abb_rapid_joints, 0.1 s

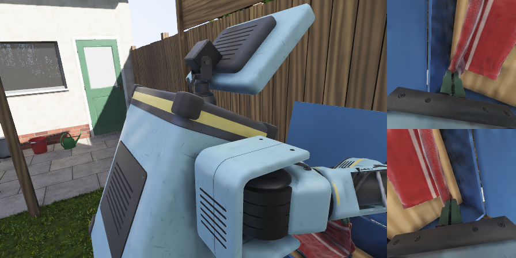R joints 114 23 -119 89 58 -57 0, 601 -138 196, 44 -6 -90, 89 -11 45, 2. L joints 112 21 -116 81 64 -49 -21, 628 110 196, 43 -6 -90, -89 11 -44, 4. Torso joints 421. Base. Camera -182 -483 776, 45 85 -28, 87 -48 -6
T_ROB_R: MoveAbsJ [113.6,23.4,-118.6,89.3,58.1,-57.1,0.0], vmax, fine, tool0;
T_ROB_R: g_MoveTo 2.3;
T_ROB_L: MoveAbsJ [112.0,21.0,-116.3,81.3,63.9,-49.1,-20.7], vmax, fine, tool0;
T_ROB_L: g_MoveTo 3.8;
Set_torso [421.0];
Set_base [0.0,0.0,0.0];

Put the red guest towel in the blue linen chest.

T_ROB_R: MoveAbsJ [112.6,23.6,-119.8,92.5,53.4,-57.9,5.0], vmax, fine, tool0;
T_ROB_R: g_MoveTo 2.7;
T_ROB_L: MoveAbsJ [111.0,22.5,-117.2,85.4,57.5,-49.1,-15.0], vmax, fine, tool0;
T_ROB_L: g_MoveTo 3.5;
Set_base [-0.1,0.2,0.0];
